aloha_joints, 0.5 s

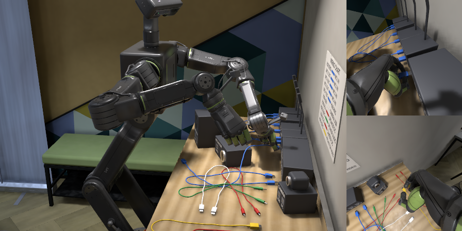R joints 123 96 -110 125 -109 74 -83, 419 -395 289, 29 47 -83, 59 -77 -22, 5, tips 18 32 106, 18 62 107, 7 43 74, -10 41 66, -21 39 59. L joints 81 5 -120 72 -120 92 -1, 553 119 34, 42 4 -91, 6 -100 -2, 4, tips 17 -33 107, 19 -59 110, 6 -45 62, -11 -44 55, -22 -42 50. Torso joints 460. Base. Camera 452 -1556 794, -20 92 -35, 98 21 0
[1.415, 0.094, -2.096, 1.251, -2.093, 1.597, -0.026, 0.04, 0.017, -0.033, 0.107, 0.019, -0.059, 0.110, 0.006, -0.045, 0.062, -0.011, -0.044, 0.055, -0.022, -0.042, 0.050, 2.150, 1.678, -1.922, 2.190, -1.895, 1.288, -1.441, 0.05, 0.018, 0.032, 0.106, 0.018, 0.062, 0.107, 0.007, 0.043, 0.074, -0.010, 0.041, 0.066, -0.021, 0.039, 0.059, 0.460, 0.000, 0.000, 0.000]

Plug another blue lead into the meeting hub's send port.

[1.416, 0.091, -2.095, 1.240, -2.093, 1.593, -0.034, 0.00, 0.021, -0.060, 0.088, 0.024, -0.031, 0.087, 0.006, -0.045, 0.063, -0.011, -0.044, 0.055, -0.022, -0.042, 0.051, 2.149, 1.677, -1.923, 2.188, -1.895, 1.286, -1.441, 0.05, 0.018, 0.032, 0.106, 0.018, 0.062, 0.107, 0.007, 0.043, 0.074, -0.010, 0.041, 0.066, -0.021, 0.039, 0.059, 0.460, 0.000, 0.000, 0.000]
